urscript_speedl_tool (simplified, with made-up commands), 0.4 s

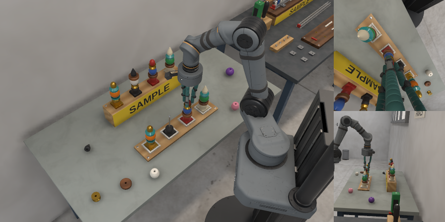R 92 1030 935, 0 100 0, 72 0 -69, 25. Base. Camera 2027, 0 76 65, 100 0 0

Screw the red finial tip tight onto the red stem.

speedl(in_tool([0.000, 0.000, 0.001, 0.01, 0.00, 1.98]), a=5)
rq_move(216)
set_base([0.000, 0.000, 0.000])
